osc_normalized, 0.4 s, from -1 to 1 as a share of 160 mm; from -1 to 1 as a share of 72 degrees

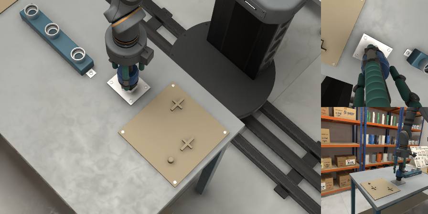R 470 -29 90, 0 0 -100, 95 -31 0, 67. Camera 881 445 1404, -28 -24 -93, -70 71 3

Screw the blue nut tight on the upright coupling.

[0.000, 0.000, 0.000, 0.001, 0.003, 0.624, -0.05]
